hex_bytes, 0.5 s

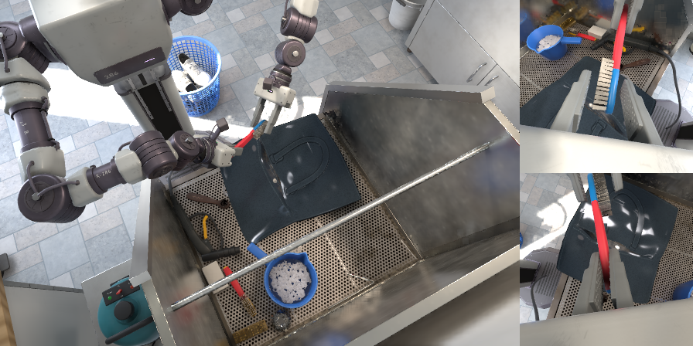R -75 893 422, 55 75 36, 77 -29 -56, 10. L -17 896 486, -38 52 -77, -77 29 57, 42. Camera 1142, -2 93 37, 100 2 0

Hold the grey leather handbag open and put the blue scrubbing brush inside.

7AB7AF7A97E880F842FFE70E7ED63582A7D87E44E1
